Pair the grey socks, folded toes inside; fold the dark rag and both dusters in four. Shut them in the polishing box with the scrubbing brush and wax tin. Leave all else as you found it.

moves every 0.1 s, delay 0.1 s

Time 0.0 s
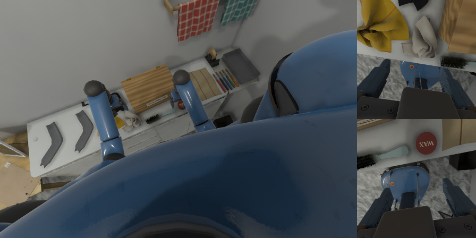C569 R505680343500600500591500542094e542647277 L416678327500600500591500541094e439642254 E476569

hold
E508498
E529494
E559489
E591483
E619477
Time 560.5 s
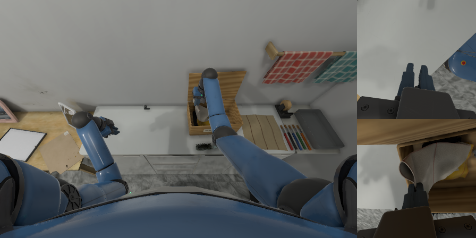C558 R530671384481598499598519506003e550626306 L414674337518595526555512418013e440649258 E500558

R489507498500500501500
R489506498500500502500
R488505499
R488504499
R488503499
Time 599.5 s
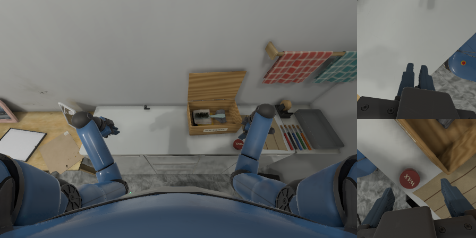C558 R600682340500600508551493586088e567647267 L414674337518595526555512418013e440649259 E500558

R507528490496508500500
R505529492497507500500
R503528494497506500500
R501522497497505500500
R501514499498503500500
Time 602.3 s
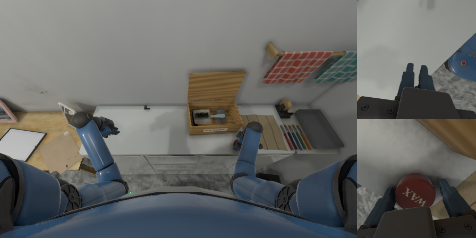C558 R603716334500600500566500576083e567648264 L414674337518595526555512418013e440649258 E500558

hold
R500500500500500500495
hold
R500500500500500500495
hold
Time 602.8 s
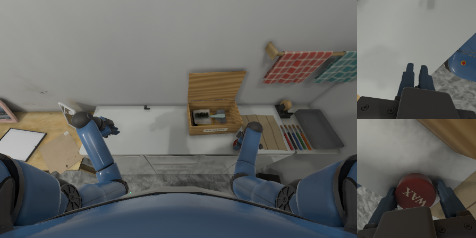C558 R603716334500600500566500576068e567648264 L414674337518595526555512418013e440649259 E500558

R500500500500500500495
hold
R500500500500500500495
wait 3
R500495500
R499489500500501500500
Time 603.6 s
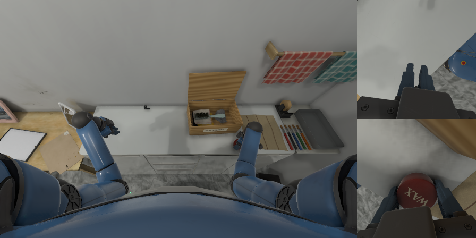C558 R603716334500600500566500576067e567648264 L414674337518595526555512418013e440649259 E500558

R499481500501501500500
R500475500501502500500
R500473500501504500500
R499474501502505500500
R498475502502506501500
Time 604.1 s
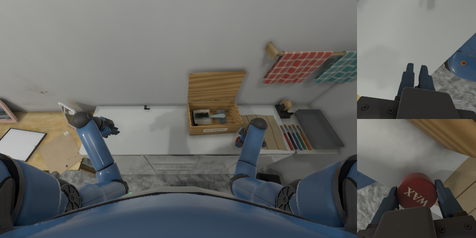C558 R603704334500600502569498572067e566648262 L414674337518595526555512418013e440649259 E500558

R497474502502507501500
R497474503503508500500
R496475504503508500500
R495475505502508501500
R495475507502509501500
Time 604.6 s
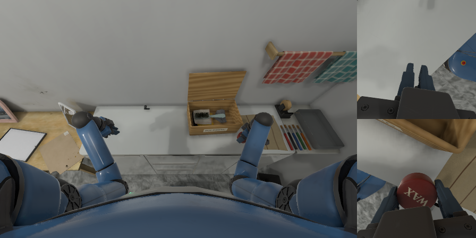C558 R601690336500600507579495562067e566648262 L414674337518595526555512418013e440649259 E500558

R494478509503510501500
R493481511502512501500
R491485514501513501500
R489487518501512501500
R489490521501512502500
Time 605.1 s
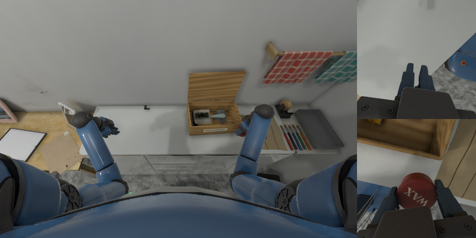C558 R597680342500599511590495543067e566647266 L414674337518595526555512418013e440649259 E500558

R489492522501512502500
R489494522500511501500
R489497522499511501500
R488501522499509501500
R487503521498507501500
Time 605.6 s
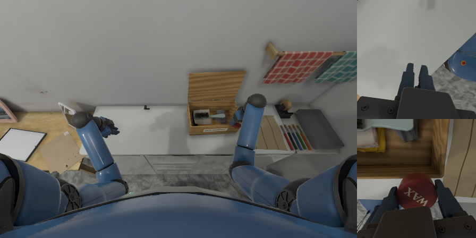C558 R591677355500599510597497522067e567644275 L414674337518595526555512418013e440649258 E500558

R487504521497506501500
R489506520497506501500
R491510517497507501500
R493514512496507500500
R497520506497505500500
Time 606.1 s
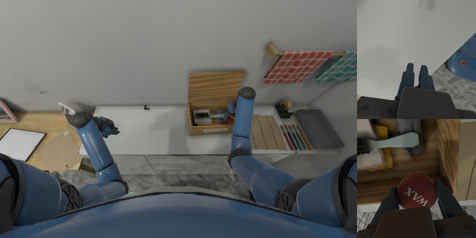C558 R585682365500600504600500510067e567640286 L414674337518595526555512418013e440649258 E500558

R499524502498502500500
R500525500498501500500
R500524500
R500525500
R500524500
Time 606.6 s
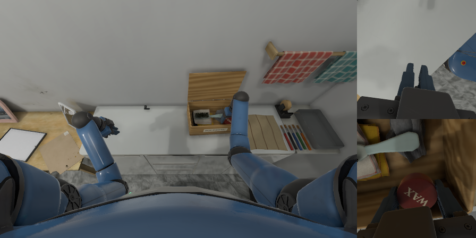C558 R584695366500600500600500506067e566638289 L414674337518595526555512418013e440649258 E500558

R500519500
R500513500
hold
R500501499
hold
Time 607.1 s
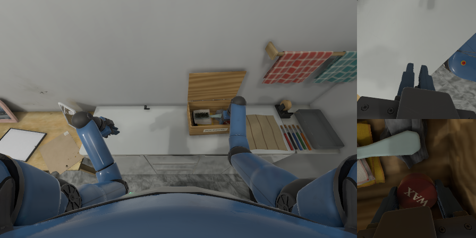C558 R584703366500600500600500506067e566638289 L414674337518595526555512418013e440649258 E500558

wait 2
R500500500
R500502500
R500504500
R500505500
R500505500
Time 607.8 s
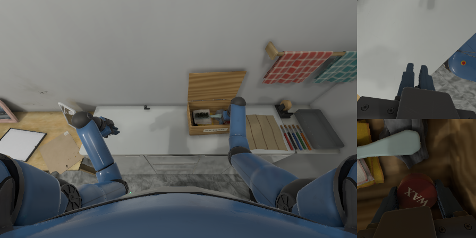C558 R584704366500600500600500506067e567638289 L414674337518595526555512418013e440649258 E500558

R500505500
R500505500
R500505500500501500500
R500505500
R500505500
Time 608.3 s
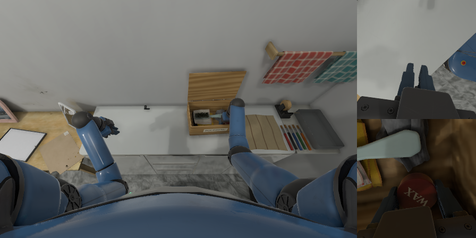C558 R584707366500600500600500505067e567638289 L414674337518595526555512418013e440649258 E500558

R500504500
R500505500
R500505500
R500504500
R500504500
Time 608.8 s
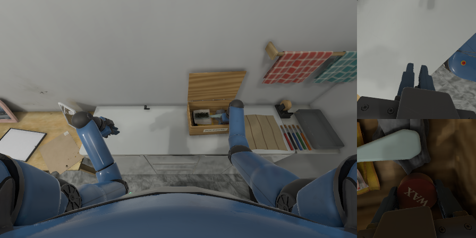C558 R584711367500600500600500505067e567637290 L414674337518595526555512418013e440649258 E500558

R500505499
R500505500
R500504500
R500502500
R500502500
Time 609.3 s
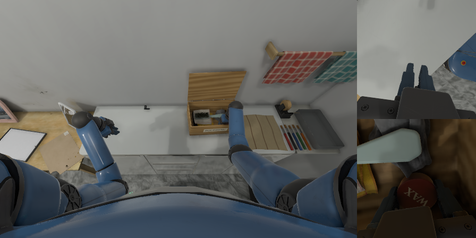C558 R584713367500600500600500505067e567637290 L414674337518595526555512418013e440649258 E500558

R500503500
R500503500
R500502500
R500503499
hold
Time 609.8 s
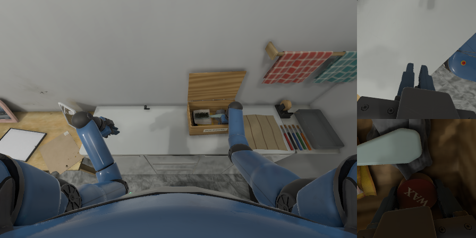C558 R584715367500600500600500505067e567637291 L414674337518595526555512418013e440649259 E500558

R500500500
hold
hold
hold
hold
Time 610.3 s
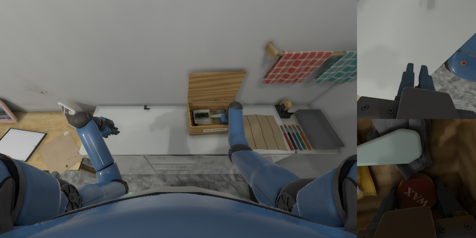C558 R584715367500600500600500505067e567637291 L414674337518595526555512418013e440649258 E500558

hold
R500500499500500500512
hold
hold
hold
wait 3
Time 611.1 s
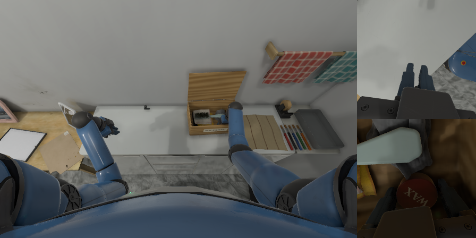C558 R584715366500600500600500505079e567637291 L414674337518595526555512418013e440649258 E500558

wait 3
R500494500
R500488500
R500481500
R501475500
R500472500
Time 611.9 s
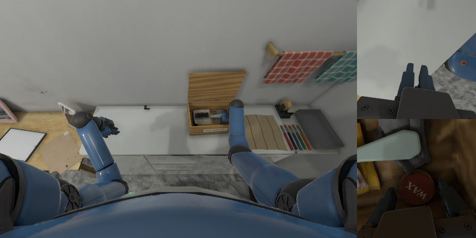C558 R584708367500600500600500505079e567638290 L414674337518595526555512418013e440649258 E500558

R500472500
R500472500
R500472501500500501500
R499472501501500501500
R499472500
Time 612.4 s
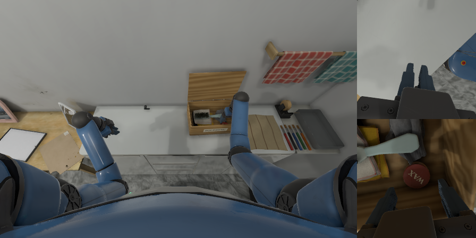C558 R584693367499600501600501505079e567638289 L414674337518595526555512418013e440649258 E500558

R499473500501500500500
R498472502502500500500
R495473503503500500500
R493474503504500500500
R491474504505500500500
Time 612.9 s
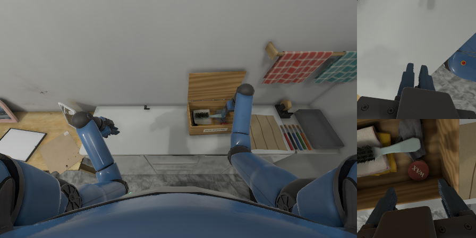C558 R583678368499600505600500505079e566638289 L414674337518595526555512418013e440649259 E500558

R490476505504500500500
R491481505503500500500
R493487504503500501500
R496494502
R499498500500500500500
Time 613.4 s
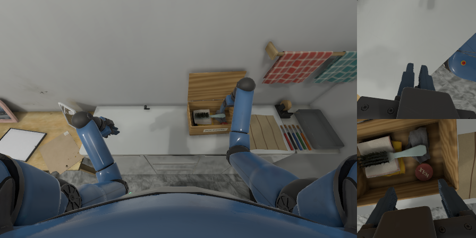C558 R578667370499599512600500505079e565638290 L414674337518595526555512418013e440649258 E500558

R500500500
hold
R500499500500499500460
R500496500502497499460
R499493501503495498460
R498488502505491497500
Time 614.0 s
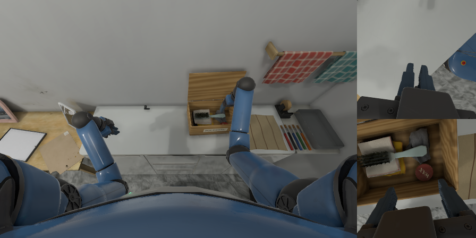C558 R578666370500599513600500507079e565638290 L414674337518595526555512418013e440649258 E500558

R498483503507487497460
R498481504508485496471
R497481506508486496500
R496481507507486496500
R496481507507486496500
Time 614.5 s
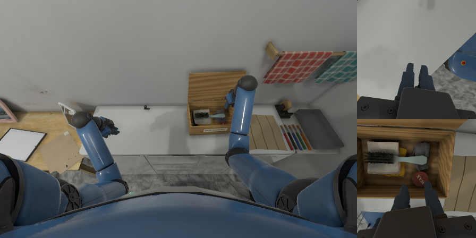C558 R577658373501597526595491529030e564639288 L414674337518595526555512418013e440649259 E500558

R496480508508486496500
R496480508508486496500
R496481508506486495500
R497481508504485493500
R497480509504485492500
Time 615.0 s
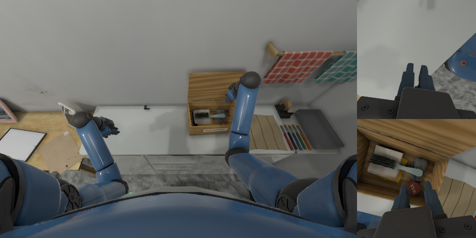C558 R575647377501592539583478552030e564638289 L414674337518595526555512418013e440649259 E500558

R496480510504486493500
R496480512504486493500
R496480513504486493500
R496481513503486493500
R496482514504486492500
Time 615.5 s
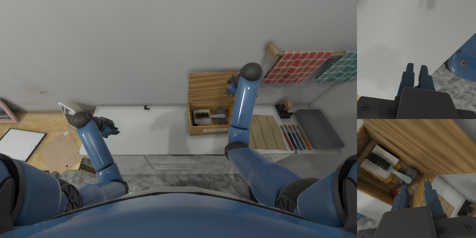C558 R573636383502589546561463570030e563635295 L414674337518595526555512418013e440649258 E500558

R496484514504486492500
R496487514504485493500
R496489515503485493500
R497492517502486493500
R496492520502486493500
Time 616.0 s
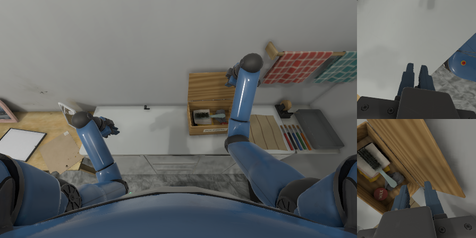C558 R570628391501586552534451581030e563630300 L414674337518595526555512418013e440649259 E500558

R496493522501485493500
R496495524501485493500
R497496524500486493500
R498497519500489494500
R498498513501492496500
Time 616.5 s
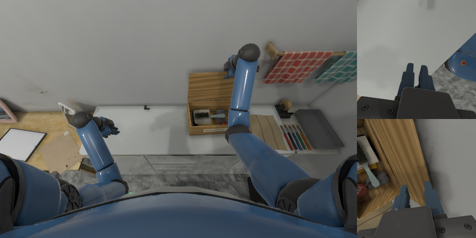C558 R568625403497585553503448585030e563623309 L414674337518595526555512418013e440649258 E500558

R499499506501496498500
hold
hold
hold
R500500500
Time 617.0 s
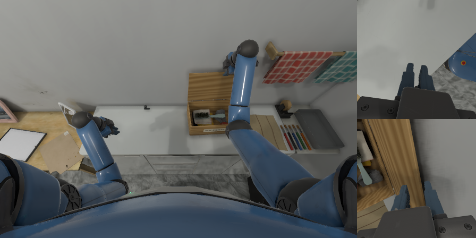C558 R568625407497585553495447585030e563621311 L414674337518595526555512418013e440649259 E500558

hold
hold
R500502501
R500504502
R500505503
R500505503
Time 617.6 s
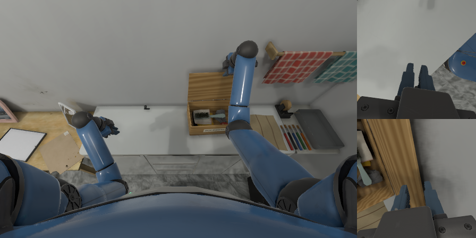C558 R568626408497585553495447585030e563621311 L414674337518595526555512418013e440649259 E500558

R500504503
R499504502
R499504502
R500505503
R500505503
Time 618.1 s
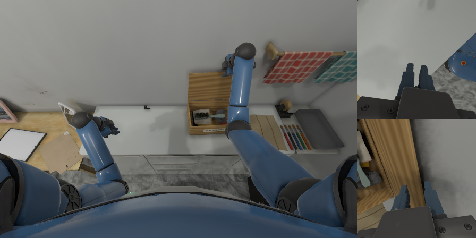C558 R568629409497585553495447585030e563621310 L414674337518595526555512418013e440649258 E500558

R500504503
R500504503
R500504503
R500504502
R500504502
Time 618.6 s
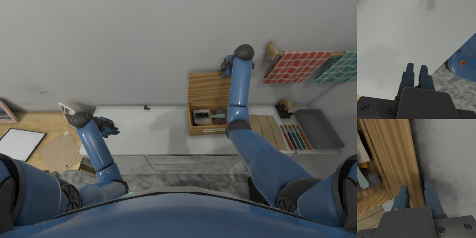C558 R568632411497585553495447585030e563621311 L414674337518595526555512418013e440649258 E500558

R500505503
R500505503
R500503502
R500502501
hold
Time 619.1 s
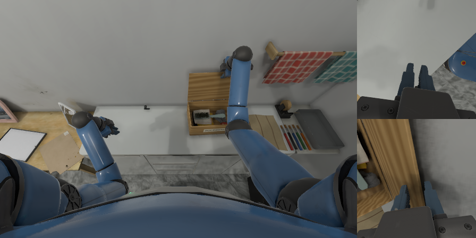C558 R568634412497585553495447585030e563621311 L414674337518595526555512418013e440649258 E500558

hold
R500499496
R500498492501500500500
R501499488503500500500
R501499485504500500500
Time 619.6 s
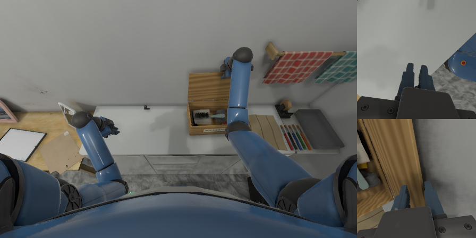C558 R568634410497584554495446584030e563622309 L414674337518595526555512418013e440649258 E500558

R501499483505500500500
R501500483505500501500
R501501484505500501500
R501501484505500500500
R501501484504500500500
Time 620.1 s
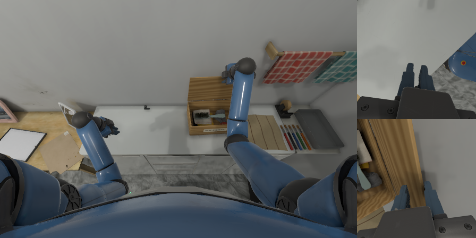C558 R568634401496578562495438578030e563631300 L414674337518595526555512418013e440649259 E500558

R501502485504500500500
R500502491
R500501497
hold
hold
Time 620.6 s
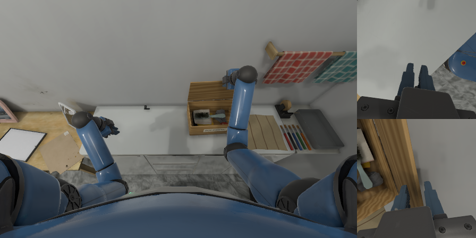C558 R568634397496575566495434575030e562636293 L414674337518595526555512418013e440649259 E500558

hold
R500500497501500501500
R500501493502500501500
R501503488503501500500
R501504485504500500500
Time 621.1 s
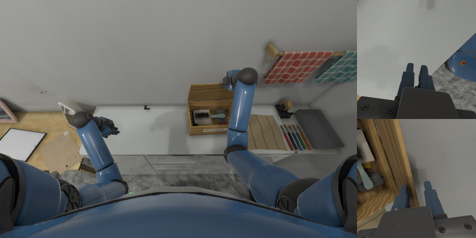C558 R568635394496574567496433574030e562637291 L414674337518595526555512418013e440649258 E500558

R501505484504500500500
R501505485503500500500
R501505485504500500500
R501506485504500500500
R501507485504500501500
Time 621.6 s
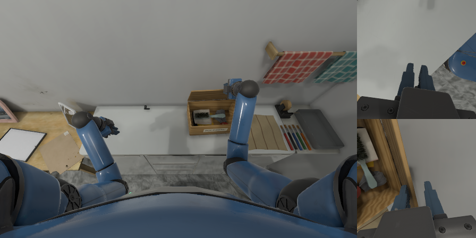C558 R569638386496569572496428569030e562643280 L414674337518595526555512418013e440649258 E500558

R501507485504500501500
R501508486504500500500
R500508486504500500500
R500508486504500500500
R501509486504500500500
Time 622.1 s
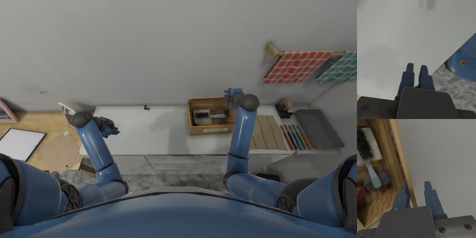C558 R569642378496563577497423563030e560647267 L414674337518595526555512418013e440649259 E500558

R501509487504500500500
R501510487504500500500
R501510487504500501500
R501511488503500501500
R500511488503500500500
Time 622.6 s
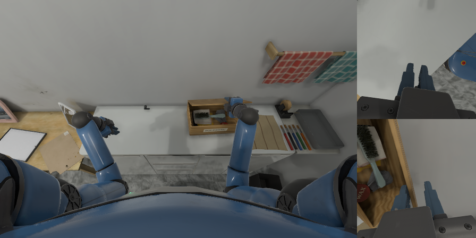C558 R570648371495558582497418557030e558650254 L414674337518595526555512418013e440649259 E500558

R500512489504500500500
R500513489504500500500
R501513490504500500500
R501513491504500500500
R500513491503500500500
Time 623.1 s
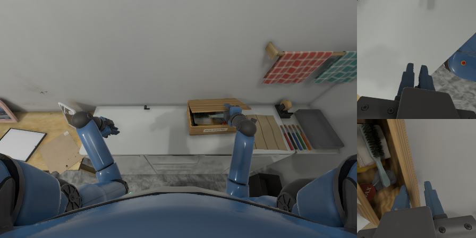C558 R570655365495552586497414551030e556651242 L414674337518595526555512418013e440649259 E500558

R500514492503500500500
R501514492504500501500
R501514492504500501500
R500515493503500500500
R500515493503500500500
